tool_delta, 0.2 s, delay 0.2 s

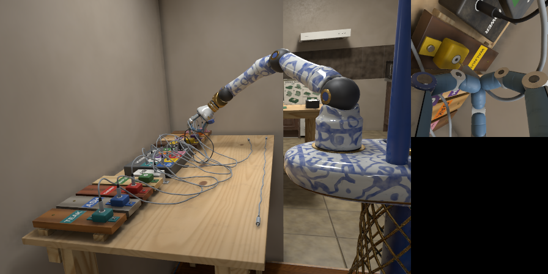R -99 286 1414, -76 65 2, -64 -76 9, 2, tips 0 -7 130, 9 4 132, -10 4 132. Base. Camera 395, -1 23 97, 100 6 0

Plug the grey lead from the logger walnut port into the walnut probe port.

R497495509500500500498t500500500i494498496m506499496 B500500500
